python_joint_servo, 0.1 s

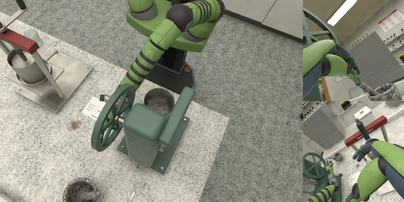R joints -19 -16 -22 111 20 39 24, 523 -268 462, 22 84 -49, 91 -36 -21, 118, tips 15 -28 141, 23 110 144, 6 110 144. L joints -21 63 -14 80 25 -69 -24, 922 99 183, 91 19 -38, -37 -8 -92, 8, tips 15 -30 146, 23 -52 144, 6 -53 144. Torso joints 503. Camera 1059 346 989, -43 -17 -89, -46 89 5
right.servo_j([-0.328, -0.277, -0.390, 1.933, 0.350, 0.682, 0.423])
right.gripper.move(0.118)
right.move_thumb(0.015, -0.028, 0.141)
right.move_index(0.023, 0.110, 0.144)
right.move_middle(0.006, 0.110, 0.144)
left.servo_j([-0.375, 1.103, -0.242, 1.394, 0.443, -1.197, -0.422])
left.gripper.move(0.008)
left.move_thumb(0.015, -0.030, 0.146)
left.move_index(0.023, -0.052, 0.144)
left.move_middle(0.006, -0.053, 0.144)
torso.move(0.503)

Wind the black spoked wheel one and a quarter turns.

right.servo_j([-0.328, -0.277, -0.390, 1.933, 0.349, 0.681, 0.423])
left.servo_j([-0.377, 1.089, -0.238, 1.419, 0.458, -1.187, -0.430])
left.gripper.move(0.036)
left.move_thumb(0.016, -0.011, 0.146)
left.move_index(0.023, -0.068, 0.144)
left.move_middle(0.006, -0.068, 0.144)
